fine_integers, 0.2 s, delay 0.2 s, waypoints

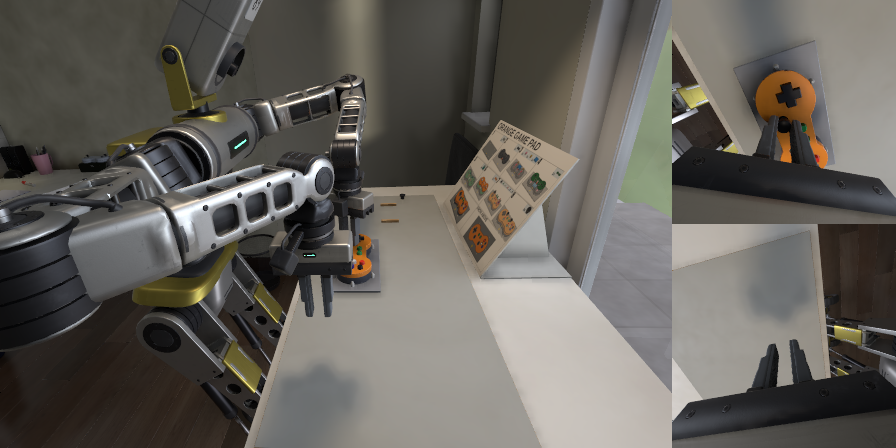R 292 -277 121, 0 0 -100, -100 1 0, 17. L 323 51 64, 0 0 -100, 86 -51 0, 18. Base. Camera 375 -712 470, -10 90 -43, 99 8 -7
29163,-27744,12147,-22095,22322,-8,1727,32300,5100,6418,27265,15544,20,1797,0,0,0

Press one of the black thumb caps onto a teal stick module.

29266,-27757,12194,-21956,22403,-5,1727,32309,5195,6318,27340,15459,-26,0,15,2,0
